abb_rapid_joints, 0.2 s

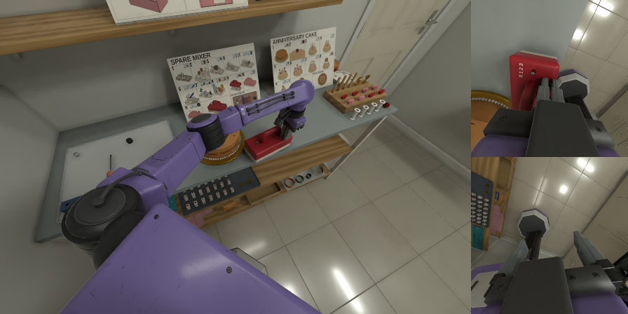R joints 162 74 57 118 8 -152 110, 341 -319 375, 0 0 -100, 0 -100 0, 94. L joints 75 11 113 51 -74 -117 47, 641 107 82, 0 0 -100, -46 -89 0, 8. Torso joints 780. Base. Head 31 55. Camera 111 37 625, 49 29 -82, 52 -86 0
T_ROB_R: MoveAbsJ [162.4,73.8,57.3,117.9,8.1,-151.8,109.5], vmax, fine, tool0;
T_ROB_R: g_MoveTo 94.0;
T_ROB_L: MoveAbsJ [75.1,11.4,112.6,50.5,-74.4,-117.0,46.8], vmax, fine, tool0;
T_ROB_L: g_MoveTo 7.7;
Set_torso [779.9];
Set_base [0.0,0.0,0.0];
Set_head [31.0,55.1];

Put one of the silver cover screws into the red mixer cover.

T_ROB_R: MoveAbsJ [162.4,73.6,57.3,117.7,8.2,-151.9,109.5], vmax, fine, tool0;
T_ROB_L: MoveAbsJ [74.1,10.9,114.9,50.4,-76.0,-118.3,11.8], vmax, fine, tool0;
T_ROB_L: g_MoveTo 0.0;
Set_base [0.1,0.0,0.0];
Set_head [30.9,55.1];
